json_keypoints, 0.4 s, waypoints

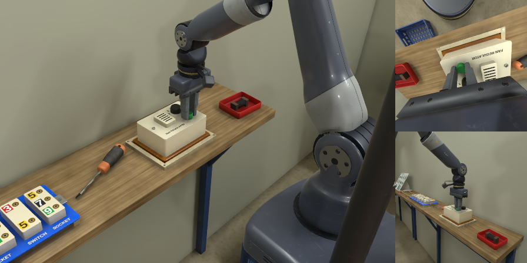R 511 32 93, 1 0 -100, -13 99 0, 20. Base. Camera -242 671 720, 61 -55 -57, -64 -76 4
{"arm": {"points": [510.6, 31.9, 213.1, 514.1, 12.4, 93.1, 508.8, 52.4, 93.2]}, "base": [0.0, 0.0, 0.000]}

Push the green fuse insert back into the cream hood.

{"arm": {"points": [510.0, 31.7, 203.7, 512.1, 22.1, 83.7, 509.5, 41.9, 83.8]}}
